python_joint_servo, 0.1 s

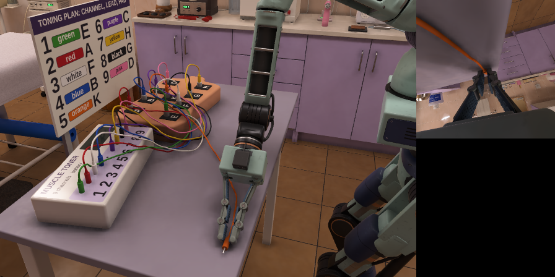R joints -17 61 20 113 104 37 4, 336 460 21, -12 82 -56, -99 -15 0, 11. Torso joints 386. Base. Camera 133 965 549, 38 -78 -49, -90 -44 -1
arm.servo_j([-0.289, 1.069, 0.346, 1.967, 1.822, 0.646, 0.063])
arm.gripper.move(0.011)
torso.move(0.386)
base.move(0.000, 0.000, 0.000)

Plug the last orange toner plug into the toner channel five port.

arm.servo_j([-0.295, 1.056, 0.345, 1.966, 1.790, 0.625, 0.105])
arm.gripper.move(0.000)
